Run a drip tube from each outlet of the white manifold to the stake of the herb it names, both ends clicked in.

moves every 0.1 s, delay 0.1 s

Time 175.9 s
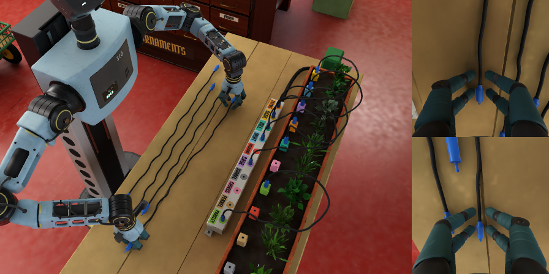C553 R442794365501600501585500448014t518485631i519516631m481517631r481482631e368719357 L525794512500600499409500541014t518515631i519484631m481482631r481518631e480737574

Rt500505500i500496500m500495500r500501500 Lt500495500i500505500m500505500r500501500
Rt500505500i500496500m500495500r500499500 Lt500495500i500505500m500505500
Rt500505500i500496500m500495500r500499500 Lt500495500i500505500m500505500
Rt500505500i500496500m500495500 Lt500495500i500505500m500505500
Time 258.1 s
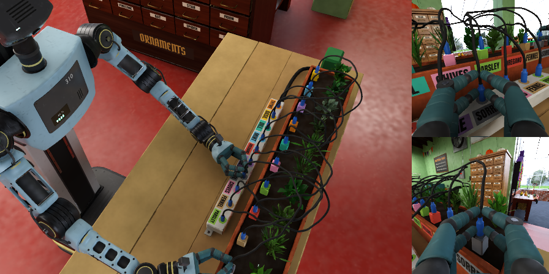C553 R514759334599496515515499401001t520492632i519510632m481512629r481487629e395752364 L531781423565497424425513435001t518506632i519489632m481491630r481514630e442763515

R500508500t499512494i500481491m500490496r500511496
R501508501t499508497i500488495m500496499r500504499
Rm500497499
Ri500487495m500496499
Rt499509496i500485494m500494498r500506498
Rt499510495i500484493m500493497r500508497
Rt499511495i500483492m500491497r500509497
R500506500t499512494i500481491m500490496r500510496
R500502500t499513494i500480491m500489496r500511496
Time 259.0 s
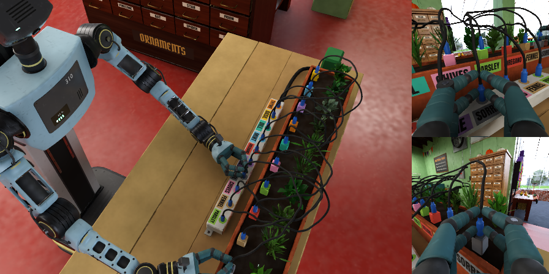C553 R514759334599496515515499401001t520492632i519510632m481511629r481487629e395752364 L531781423565497424425513435001t518506632i519489632m481491630r481514630e442763515

R499499500t499514493i500479490m500488495r500513495
R499497501t499515493i500478489m500487494r500514494
R499497501t499514493i500479490m500488495r500513495
R499497501t499510496i500485494m500494498r500506498
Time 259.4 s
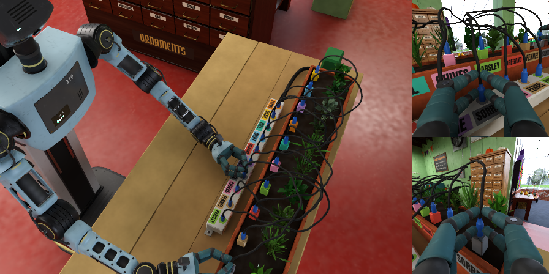C553 R514759334599497515515500401001t520492632i519510632m481511629r481487629e394753364 L531781422565497424425513435001t518506632i519489632m481491630r481514630e442763515

Rt499508496i500488495m500497499r500504499
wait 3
R500498501
R500497501
hold
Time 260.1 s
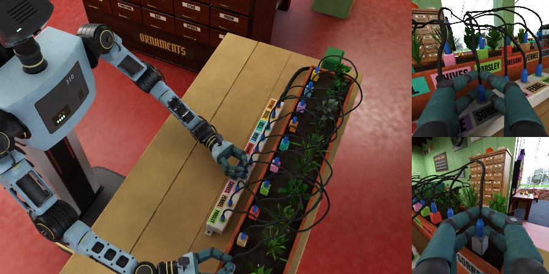C553 R514759334599497515515500401001t519492632i519509632m481511629r481487630e393753363 L531781422565497424425513435001t518506632i519489632m481491630r481514630e442763515

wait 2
Rt499506497i500491496m500498499r500502499 Lt500481489i500528483m500524485r500476487
Rt499494500i500503499m500507501r500494501 Lt500498496i500510493m500507495r500491495
Rt499482499i500517499m500516501r500485501 Lt500518499i500488499m500486500r500510500
R499498501t500478499i500522499m500519501r500483501 Lt500524500i500479500m500478501r500517501
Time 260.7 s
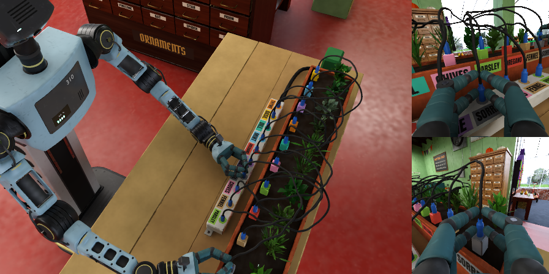C553 R514758334599497515515500401002t519491632i519509632m481513629r481486630e393753363 L531781422565497424425513435001t518507631i519489631m481491630r481514630e442763515

Rm500514501 Lt500524501i500476501m500476502r500519502
Rt500492500 Lt500512500i500486500m500486501r500512501
Lt500503500i500495500m500491500r500505500
Ri500502500 Lm500492500
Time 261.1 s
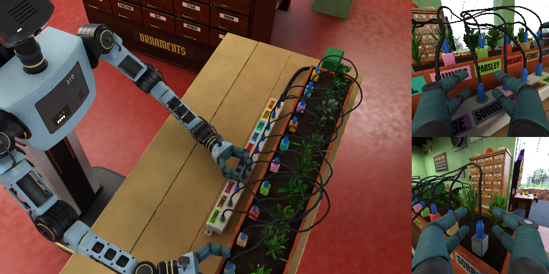C553 R514758334599497515515500401044t519469631i519529631m481530631r481470631e393753363 L531781422565497424425513435046t518532631i519469631m481474631r481531631e441763515

Lm500492500r500499500
Lm500491501
Lm500491501
Lm500491501
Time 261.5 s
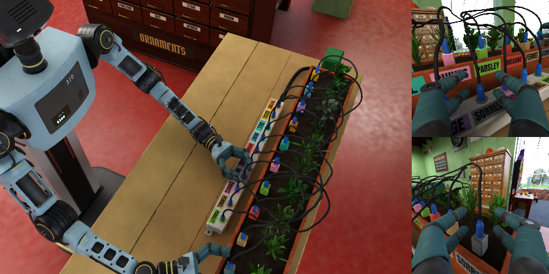C553 R514758334599497515515500401046t519469631i519531631m481531631r481469631e393753363 L531781422565497424425513435046t518531631i519468631m481472630r481531631e441763515

R498499501500500501500 L500499503m500491500
R495499500499499502500 L498498505501501501500m500491500
R486497499498498504500 L494497510503501503500m500490500
R474495497497497507500e471503479 L490496515505501505500
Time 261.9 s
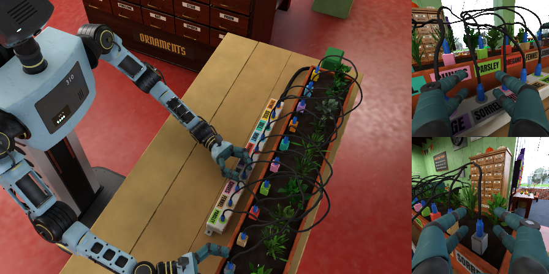C553 R513758334599498515515500401046t519469631i519531631m481531631r481469631e392753363 L531781423565498424425512435046t518531631i519469631m481469631r481531631e441763515

R460493495496495510500e456501470 L487493518508500507500
R448491494495493513500 L486491518510500510500
R439490493495492516500 L487489515512501512500m500500501
R434489492494491518500 L488489512513501513500m500505500e516477529
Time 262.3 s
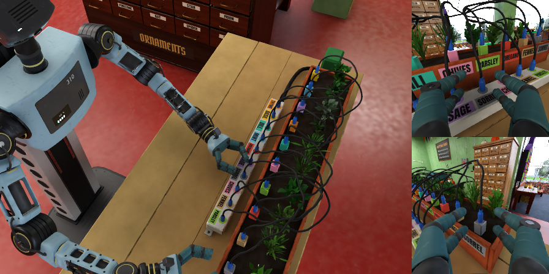C553 R500756332597511520521497402046t519469631i519531631m481531631r481469631e379754354 L527779428565512424424511436046t518531631i519469631m481462631r481531631e439762524

R435490494494491519500 L489488511514501513500m500507500e521473526
R439492496493490519500 L490488511514501513500
R449495500493490519500 L489488511514501514500
R461498504493489520500 L487488511515501515500
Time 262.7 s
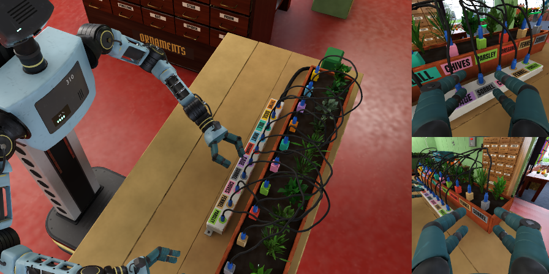C553 R478754329590534528531495405046t519469631i519531631m481531631r481469631e359747342 L523776432560533427421509439046t518531631i519469631m481468631r481531631e445754533

R472501509493489521500 L485487511516501516500
R480503511493489521500 L484487511516501516500
R483504513492490521500 L483486511516501516500
R484504513492490521500 L483486511516502516500
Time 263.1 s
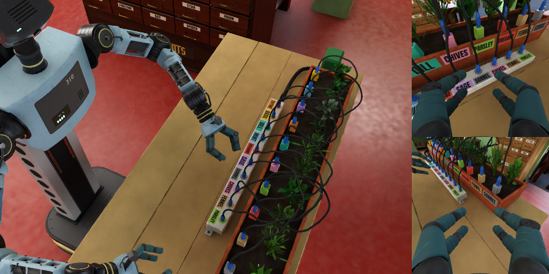C553 R468755332575556534544496410046t519469631i519531631m481531631r481469631e354738336 L518772436551556435420505440046t518531631i519469631m481468631r481531631e451744538

R484504514492490520500 L482487511516503514500
R483504515492490519500 L482488512516506512500
R483504516491490516500 L481490512516510509500
R482504517490490513500 L480491512515514506500
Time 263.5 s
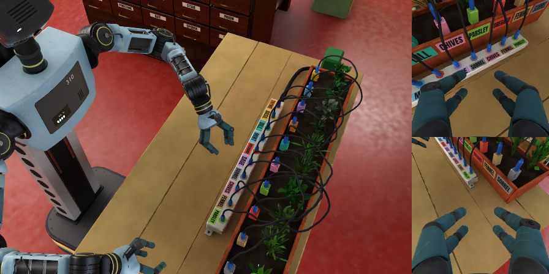C553 R463757337556575535554498416046t519469631i519531631m481531631r481469631e358733333 L512768440538575446417503445046t518531631i519469631m481468631r481531631e456738538

R481503518490489511500 L480493513515518503500
R481503519490489510500 L480494513514520502500
R481503518490489510500 L480495513514520501500
R481504518490490510500 L479495513514520501500
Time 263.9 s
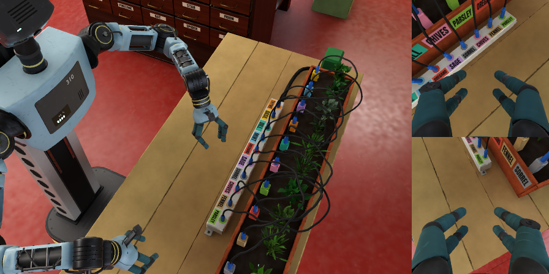C553 R456759343541586531565496424046t519469631i519531631m481531631r481469631e359731332 L504766444525585454407507463046t518531631i519469631m481468631r481531631e459734538

R481503518490490509500 L480495512514520501500
R481503519491490509500 L480495512514521502500
R481503519490489509500 L479495512514521502500
R481504519490489510500 L479495513514521501500
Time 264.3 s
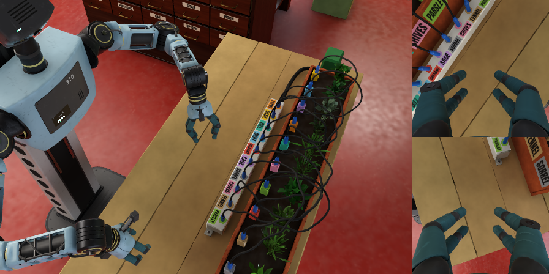C553 R449760349528593524574495433046t519469631i519531631m481531631r481469631e360730332 L497765449514592464401510488046t518531631i519469631m481468631r481531631e461731538

R480504518490490510500 L479495513514521501500
R481503518491490509500 L479495512514520501500
R480506519491490509500 L478498512514520502500
R479510520490490509500 L478503513514520501500
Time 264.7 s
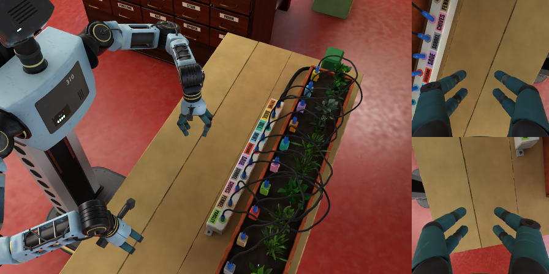C553 R443762355516598515582496443046t519469631i519531631m481531631r481469631e361729332 L490764454505597478401508513046t518531631i519469631m481468631r481531631e463729536

R479516521490490509500 L477511514514520501500
R479521521491491509500 L476518514513518501500
R482521518493492507500 L479520512511515501500
R486517513495495505500 L485516509507510501500
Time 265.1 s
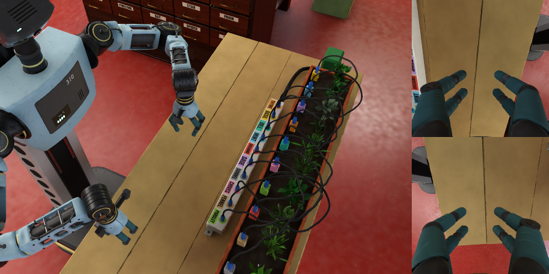C553 R435768361504600505588498453046t519469631i519531631m481531631r481469631e363730332 L482768459501600493407503536046t518531631i519469631m481468631r481531631e463729535

R491510508497497503500 L491510505504506501500
hold
L498501501
hold
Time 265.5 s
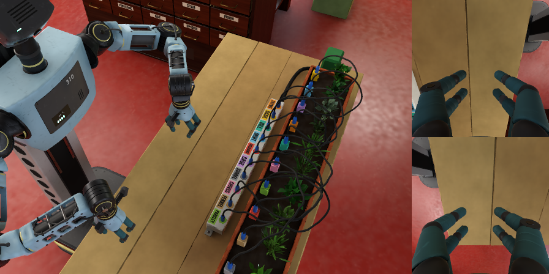C553 R432771364501600501590500457046t519469631i519531631m481531631r481469631e363732333 L479771460500600498410500543046t518531631i519469631m481468631r481531631e463730535

R499500500
hold
hold
hold
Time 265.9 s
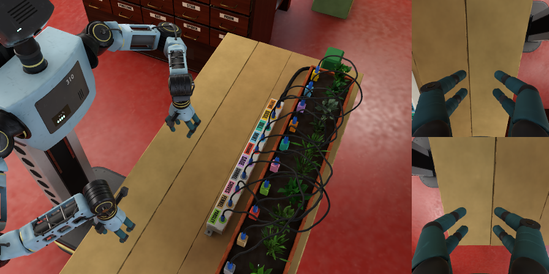C553 R432771364501600501590500457046t519469631i519531631m481531631r481469631e363732333 L479771460499600498410500543046t518531631i519469631m481468631r481531631e463730535

hold
R500500501
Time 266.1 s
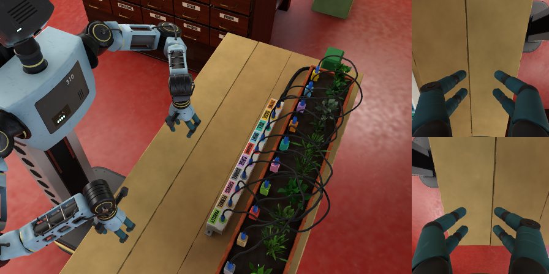C553 R432771364501600501590500457046t519469631i519531631m481531631r481469631e363732333 L479771460499600498410500543046t518531631i519469631m481468631r481531631e463730535

hold
hold
R499500500
hold
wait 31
done
